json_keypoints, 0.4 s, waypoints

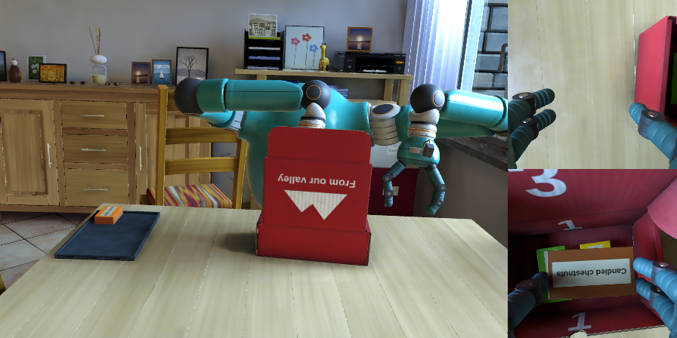R 538 23 109, 34 -4 -94, -5 -100 2, 82, tips 0 -50 146, 12 48 147, -12 49 147. L 496 257 107, 26 -9 -96, 2 -99 10, 74, tips 0 46 145, 12 -45 146, -12 -45 146. Base. Camera 1553 61 422, -96 -14 -24, -15 99 3
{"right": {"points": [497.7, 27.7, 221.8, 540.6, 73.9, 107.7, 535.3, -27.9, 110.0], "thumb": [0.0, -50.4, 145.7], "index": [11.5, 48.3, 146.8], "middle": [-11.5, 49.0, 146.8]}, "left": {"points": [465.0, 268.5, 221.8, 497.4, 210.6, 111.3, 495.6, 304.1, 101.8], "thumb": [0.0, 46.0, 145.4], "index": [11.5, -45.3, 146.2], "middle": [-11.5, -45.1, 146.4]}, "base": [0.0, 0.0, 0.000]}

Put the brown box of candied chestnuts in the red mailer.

{"right": {"points": [522.9, 49.5, 177.2, 561.9, 93.0, 63.8, 565.6, 6.0, 65.1], "thumb": [0.0, -39.9, 145.6], "index": [11.5, 36.4, 146.6], "middle": [-11.5, 43.9, 147.3]}, "left": {"points": [465.0, 268.3, 221.9, 497.4, 210.4, 111.4, 495.6, 303.9, 101.9], "thumb": [0.0, 46.2, 145.0], "index": [11.5, -45.2, 146.3], "middle": [-11.5, -45.2, 146.2]}, "base": [-0.1, -0.1, 0.000]}
